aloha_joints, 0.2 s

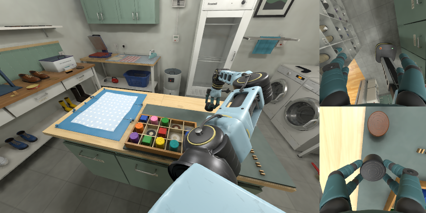R joints 54 113 -86 53 -60 75 -3, 119 -779 123, 0 0 -100, -49 87 0, 43, tips 19 -29 130, 19 30 131, -19 31 131, -19 -30 131. L joints 134 67 -103 111 -63 109 -43, 383 284 339, 0 0 -100, 0 -100 0, 112, tips 19 66 131, 19 -66 131, -19 -66 131, -19 66 131. Torso joints 730. Base. Head -57 38. Camera 98 -75 582, 42 -66 -62, -84 -54 0
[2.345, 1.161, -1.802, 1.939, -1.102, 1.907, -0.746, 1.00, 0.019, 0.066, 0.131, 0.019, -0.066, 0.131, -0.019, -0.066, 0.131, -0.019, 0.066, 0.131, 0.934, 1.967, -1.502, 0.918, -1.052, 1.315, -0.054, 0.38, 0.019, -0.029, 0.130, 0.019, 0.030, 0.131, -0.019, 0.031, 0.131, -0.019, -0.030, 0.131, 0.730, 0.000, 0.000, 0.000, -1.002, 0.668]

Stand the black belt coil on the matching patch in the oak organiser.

[2.344, 1.163, -1.803, 1.940, -1.104, 1.905, -0.747, 1.00, 0.019, 0.066, 0.131, 0.019, -0.066, 0.131, -0.019, -0.066, 0.131, -0.019, 0.066, 0.131, 0.910, 2.112, -1.343, 1.213, -1.137, 1.367, 0.175, 0.25, 0.019, -0.021, 0.129, 0.019, 0.019, 0.129, -0.019, 0.019, 0.129, -0.019, -0.018, 0.129, 0.731, 0.000, 0.000, 0.000, -1.001, 0.668]
